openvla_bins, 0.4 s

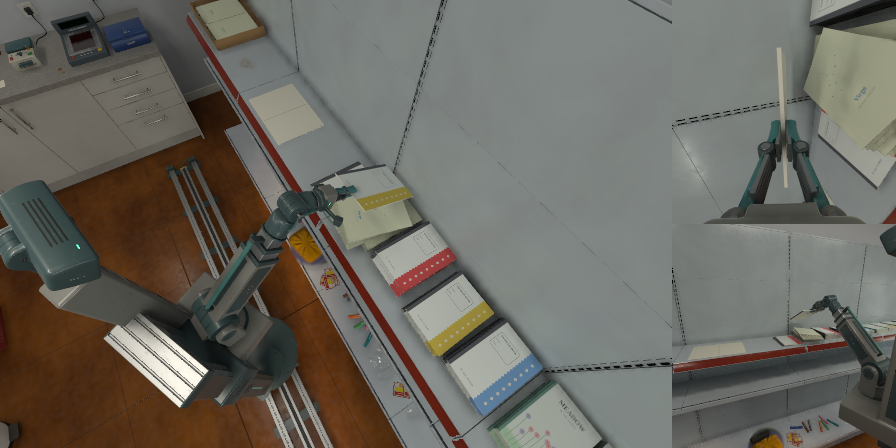R 50 -108 1018, 77 -25 59, -34 61 71, 4. Base. Camera 1115, 1 -46 -89

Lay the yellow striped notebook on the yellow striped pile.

177 198 92 128 128 128 1 128 128 128
